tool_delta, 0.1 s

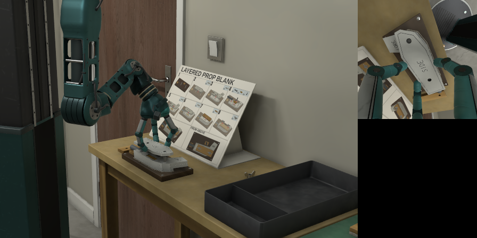R -64 522 1554, 8 100 4, -93 6 37, 60, tips 0 -34 151, 42 24 153, -29 17 152. Base. Camera 607, 0 27 96, 100 -1 0

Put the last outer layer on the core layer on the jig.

R501500500499501500485t500503499i486492498m501500500 B500500500
